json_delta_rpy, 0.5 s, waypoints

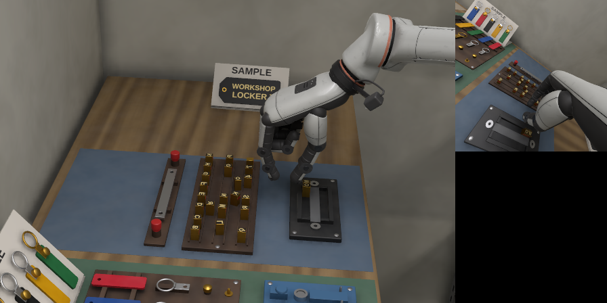R 528 -146 76, 4 3 -100, 96 29 5, 5, tips 21 47 176, 22 86 178, 9 61 101, -14 57 91, -31 56 82. Base. Camera 170 947 799, 34 -79 -51, -91 -41 3

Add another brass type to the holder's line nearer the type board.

{"arm": {"position": {"x": 46.6, "y": 66.0, "z": -13.6}, "rotation": {"roll": 0.2, "pitch": -0.8, "yaw": 1.4}, "thumb": {"thumb_x": 0.1, "thumb_y": -0.2, "thumb_z": 0.0}, "index": {"index_x": -0.2, "index_y": -0.1, "index_z": -0.1}, "middle": {"middle_x": -0.5, "middle_y": 0.1, "middle_z": 4.0}, "ring": {"ring_x": 0.0, "ring_y": 0.0, "ring_z": 3.0}, "little": {"little_x": 1.0, "little_y": 0.0, "little_z": 2.0}}}
